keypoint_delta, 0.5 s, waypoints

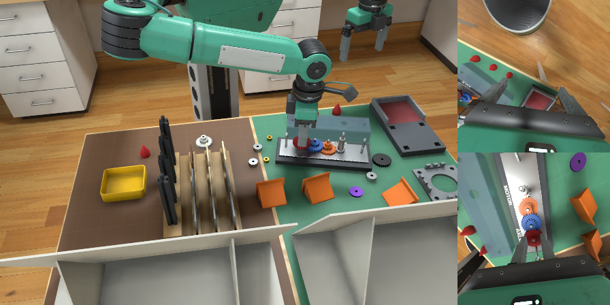R 153 613 704, 0 100 0, -17 0 -99, 28. L 339 520 945, 0 100 0, 90 0 43, 110. Camera 673, -3 68 73, 100 5 0

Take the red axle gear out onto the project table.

R500498500495500472505500527 L500500500500500500500500500
